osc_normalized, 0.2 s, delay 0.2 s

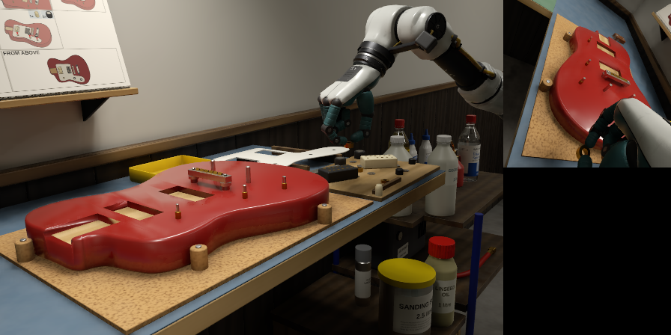R 403 -271 93, 0 0 -100, 98 22 0, 3, tips 18 33 107, 18 58 108, 7 45 63, -10 42 56, -22 42 51. Base. Camera 736 479 258, -21 -95 -24, -97 22 -4

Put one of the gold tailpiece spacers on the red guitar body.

[0.154, -0.028, 0.042, 0.012, -0.001, -0.143, 0.99, 0.000, 0.000, 0.000, 0.000, 0.000, 0.000, 0.000, 0.000, 0.000, 0.000, 0.000, 0.000, 0.000, 0.000, 0.000, 0.000, 0.000, 0.000]
